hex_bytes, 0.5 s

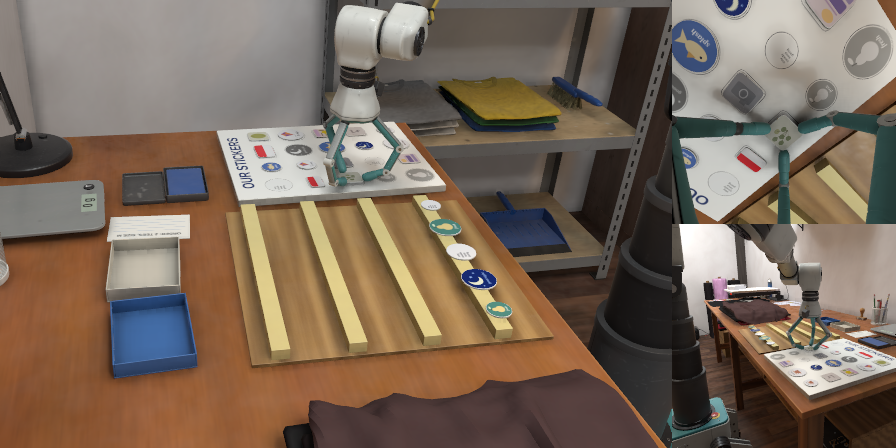R 59 637 1230, 0 100 0, 50 0 -86, 39, tips 0 -26 166, 23 14 167, -22 13 167. Base. Camera 636, 3 50 87, 100 -6 0

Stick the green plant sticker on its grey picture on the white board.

8038038127F88027FFBD180074784A8D287F85C74187184E800800800
